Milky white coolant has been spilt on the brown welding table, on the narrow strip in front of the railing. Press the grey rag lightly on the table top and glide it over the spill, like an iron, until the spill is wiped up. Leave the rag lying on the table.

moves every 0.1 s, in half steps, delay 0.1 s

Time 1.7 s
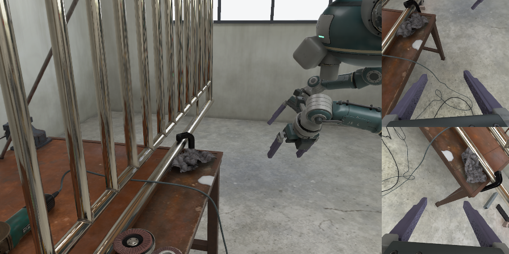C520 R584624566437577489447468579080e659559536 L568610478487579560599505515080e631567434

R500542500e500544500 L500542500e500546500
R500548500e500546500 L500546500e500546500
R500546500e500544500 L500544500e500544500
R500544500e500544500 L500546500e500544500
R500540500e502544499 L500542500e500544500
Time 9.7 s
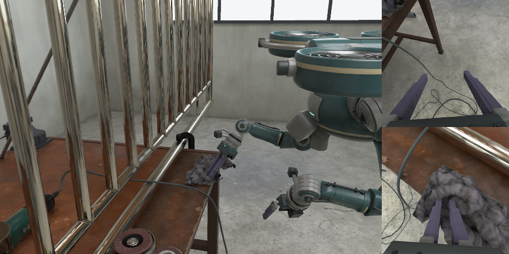C520 R513659536443580479464499593016e599616530 L568662478487579560599505515080e630620434

R489506428497482499500
R486506433497482499500e485492494
R477504438498486501500
R468504456498490501500
R464504487496498501500
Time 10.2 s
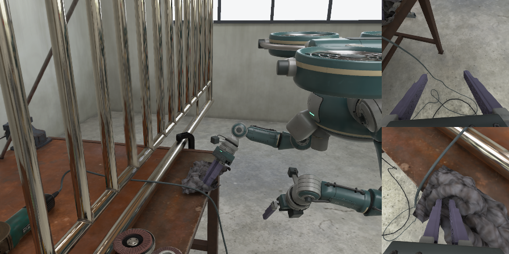C520 R509659521446579472453499588015e595613528 L568662478487579560599505515080e631620434

R468504523496506501500
R485504549498512501500
R503504560499516498500
R513502565501516497500
R515504565501516497500
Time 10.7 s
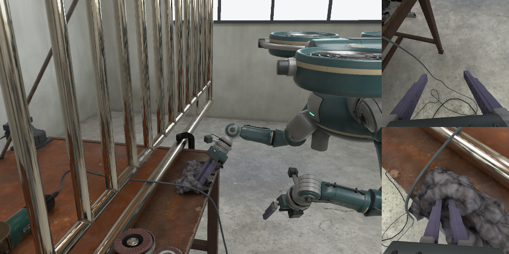C520 R504659529444578474459501591015e592613532 L568662478487579560599505515080e630620434

R516504566502516499500
R513504565502516499500
R504506562501514497500
R489506554501512497500
R470506531500508500500
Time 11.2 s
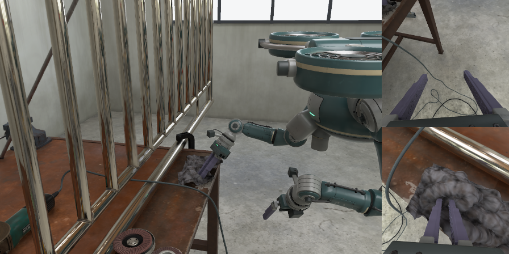C520 R506659544441579481470501595015e593613536 L568662478487579560599505515080e630620434

R461504503501502502500
R463504470501494502500
R472504446500488500500
R482504432500484500500
R487504430500484500500
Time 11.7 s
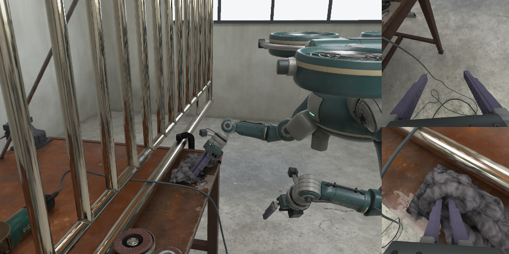C520 R498659541441578480468500595015e586609536 L568662478487579560599505515080e631620434

R488504432500486500500
R490504432499486498500
R501506432499484498500
R514506434499484498500e508504485
R535506448499488498500
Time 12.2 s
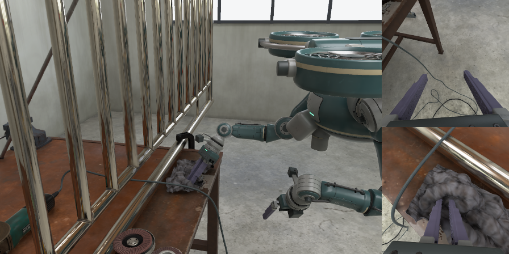C520 R496659526444578473456499590015e585607532 L568662478487579560599505515080e630620434

R553506463499490496500
R565506480499492496500
R565506498501494496500
R555508520501502496500
R540508539501510496500
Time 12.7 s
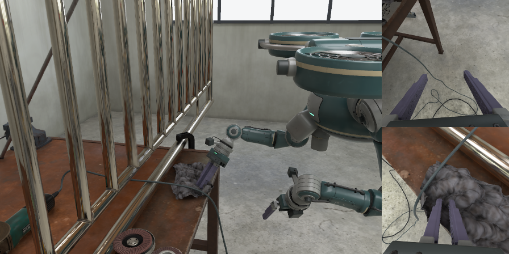C520 R508659521446579470451500587015e596614528 L568662478487579560599505515080e630620434

R529508556501516496500
R526508565503518495500
R523508568503516495500
R520508567503516495500
R515508569503518497500
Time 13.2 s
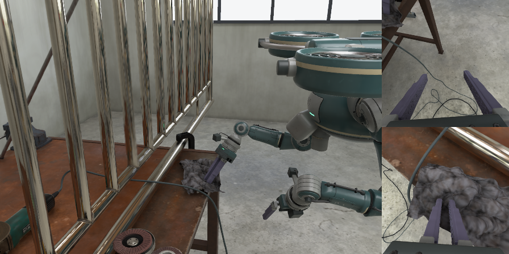C520 R513659534444580477462501593015e600617531 L568662478487579560599505515080e630620434

R506506568501518497500
R489506563501514497500
R472506556502510499500
R458506546502508499500
R450504540500508500500
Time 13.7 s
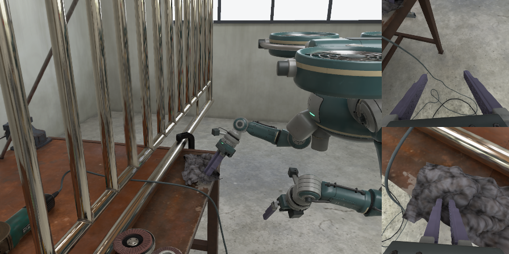C520 R510659548442580483473500596015e595615536 L568662478487579560599505515080e631620434

R446504535501508502500
R444504535501508502500
R446502533501508502500
R447502532501506502500
R454502528501506502500
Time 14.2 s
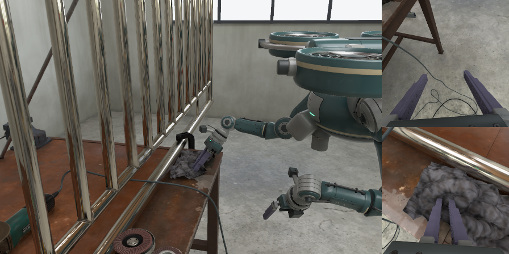C520 R497659556440579486479501598015e583606544 L568662478487579560599505515080e631620434

R465502522501504502500
R481502513
hold
hold
hold
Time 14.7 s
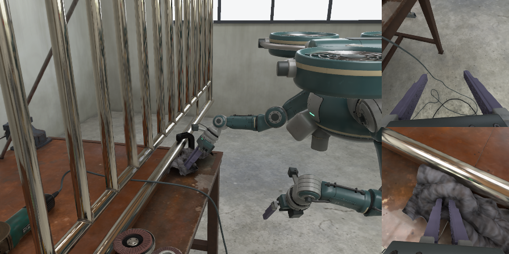C520 R491659560439578488481501598015e579601548 L568662478487579560599505515080e630620434

R506488498
R516468497500500500505
R527444493e530534477
R539428489500500500534e534536476
R551420487e534532474
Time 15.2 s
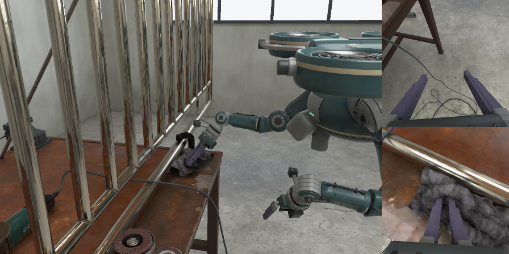C520 R495652559439578488481500598015e584607544 L568662478487579560599505515080e630620434

R556420485500500500540e528524476
R556424485500500500540
R552430485499500498540
R540446489499500498535
R527464491
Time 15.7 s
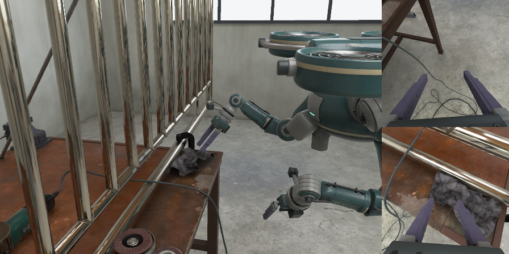C520 R508633556439578489482500598059e589611539 L568662478487579560599505515080e630620434

R513482496
R506492498
hold
hold
hold
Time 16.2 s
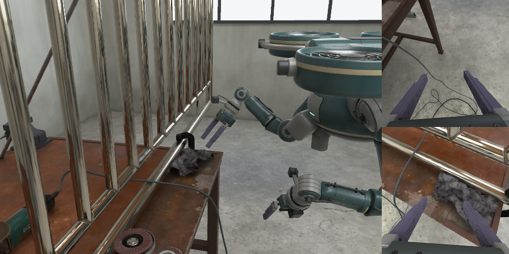C520 R511629555439578488481500598080e589611539 L568662478487579560599505515080e630620434

hold
hold
hold
hold
hold
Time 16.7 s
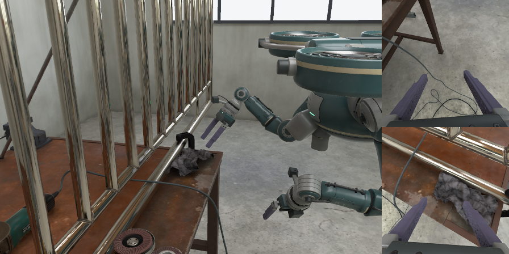C520 R511630555439578488481500598080e589611539 L568662478487579560599505515080e631620434

hold
hold
hold
hold
hold
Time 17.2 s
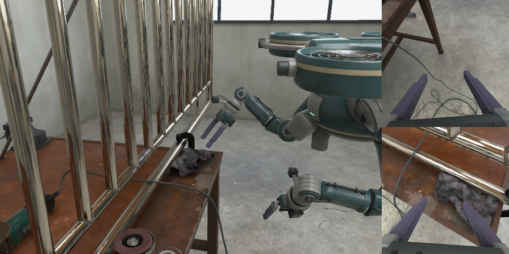C520 R511630555439578488481500598080e589611539 L568662478487579560599505515080e630620434

hold
hold
hold
hold
hold
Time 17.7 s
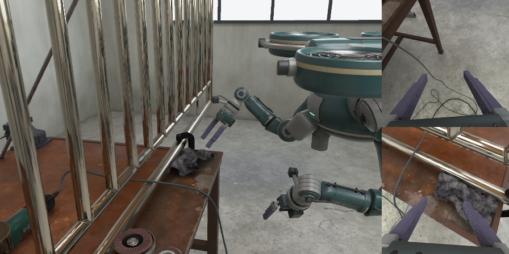C520 R511630555439578488481500598080e589611539 L568662478487579560599505515080e630620434

done
